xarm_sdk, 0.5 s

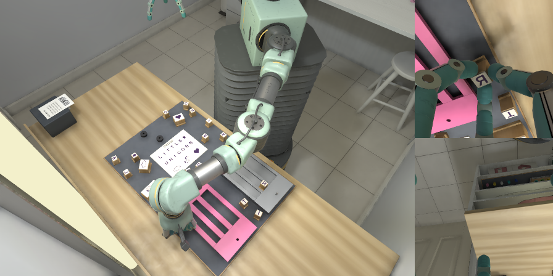R 423 -158 236, 0 0 -100, 0 100 0, 142, tips 0 -82 147, 71 41 147, -71 41 147. L 445 703 48, 1 0 -100, 73 68 0, 15, tips 0 14 146, 15 -7 147, -15 -7 147. Base. Camera 383 967 882, -6 -57 -82, -99 13 -1
right.set_servo_cartesian([423.2, -157.7, 236.1, -179.9, -0.1, -180.0])
right.set_gripper_position(850)
right.move_thumb(0.0, -81.8, 146.7)
right.move_index(70.7, 40.8, 146.7)
right.move_middle(-70.7, 40.8, 146.7)
left.set_servo_cartesian([444.8, 702.7, 48.0, 179.9, 0.3, 133.1])
left.set_gripper_position(91)
left.move_thumb(0.0, 13.7, 146.3)
left.move_index(15.1, -7.3, 146.9)
left.move_middle(-14.6, -7.2, 146.8)
base.move(0.0, 0.0, 0.0)

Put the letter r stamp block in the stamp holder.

right.set_servo_cartesian([422.8, -157.8, 236.2, -180.0, -0.1, -180.0])
left.set_servo_cartesian([364.3, 666.2, 94.8, 180.3, -0.1, 105.5])
left.set_gripper_position(0)
left.move_thumb(0.0, 10.9, 145.0)
left.move_index(7.1, -5.2, 143.8)
left.move_middle(-6.5, -5.1, 143.7)
